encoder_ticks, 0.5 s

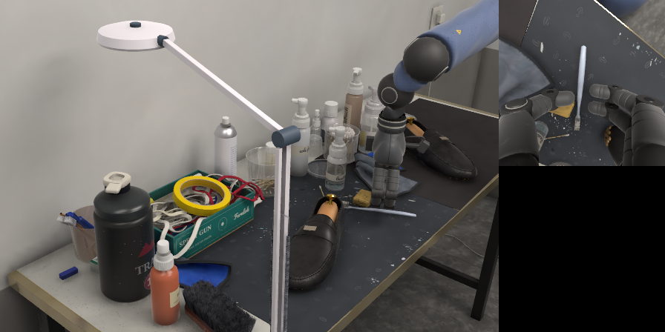R joints -15 132 21 121 -68 34 67, 587 -454 787, -1 0 -100, 27 96 0, 22, tips 0 -23 159, 15 21 160, -15 21 160. Torso joints 275. Camera 1010 764 1493, -9 -89 -45, -100 8 3
1879,3547,2288,3419,1270,2439,2805,22,0,-23,159,15,21,160,-15,21,160,275

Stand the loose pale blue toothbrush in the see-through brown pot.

1871,3541,2283,3422,1276,2427,2815,22,0,-23,159,15,22,160,-15,22,160,275
